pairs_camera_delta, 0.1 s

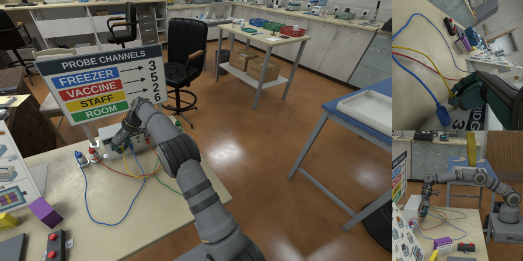R -305 77 755, -17 59 79, -78 41 -47, 7, tips 14 32 105, 21 51 106, 4 51 106. Base. Camera 621, 0 -75 -66

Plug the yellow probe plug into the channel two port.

position x=+1 y=+1 z=-1 rotation rx=+0.6 ry=+0.3 rz=+0.5 grip=-7 thumb thumb_x=+0 thumb_y=+21 thumb_z=-9 index index_x=-3 index_y=-13 index_z=-5 middle middle_x=+0 middle_y=-12 middle_z=-6 | base forward=+0 left=+0 turn_left=+0.0
